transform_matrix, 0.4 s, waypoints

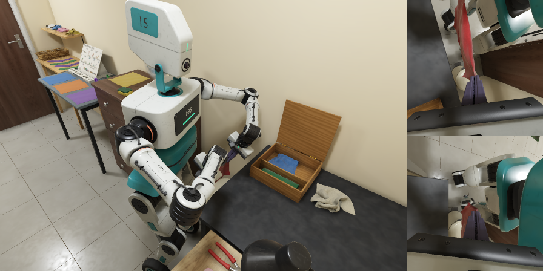R 193 -25 86, -43 16 -89, -83 32 46, 2. L 272 182 86, -42 16 -89, -84 31 45, 2. Base. Camera 543 -704 883, -35 74 -58, 91 42 0
right matrix: -0.354 -0.830 -0.431 0.193 -0.935 0.317 0.157 -0.025 0.006 0.459 -0.888 0.086; gripper: 0.002
left matrix: -0.348 -0.836 -0.424 0.272 -0.937 0.312 0.155 0.182 0.002 0.452 -0.892 0.086; gripper: 0.002
base: 0.000 0.000 0.000

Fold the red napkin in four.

right matrix: -0.350 -0.848 -0.399 0.202 -0.937 0.320 0.140 -0.028 0.009 0.422 -0.906 0.138; gripper: 0.000
left matrix: -0.353 -0.850 -0.390 0.281 -0.936 0.320 0.147 0.179 0.000 0.417 -0.909 0.138; gripper: 0.000
